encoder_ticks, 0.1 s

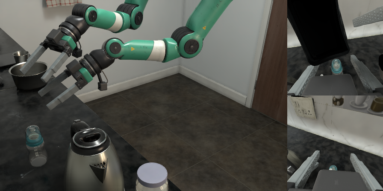R joints -20 36 76 -1 -51 1, 606 24 291, 82 29 -50, 34 -94 0, 80. L joints -21 26 72 -22 -39 25, 589 40 213, 88 -8 -46, -9 -100 0, 80. Torso joints 438. Base. Camera 819 826 646, -52 -71 -48, -81 59 1
1815,2455,2908,2039,1467,2055,80,1814,2342,2869,1793,1610,2336,80,438,0,0,2048

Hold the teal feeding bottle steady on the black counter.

1815,2453,2902,2039,1474,2055,80,1814,2343,2861,1790,1617,2341,80,413,0,0,2048
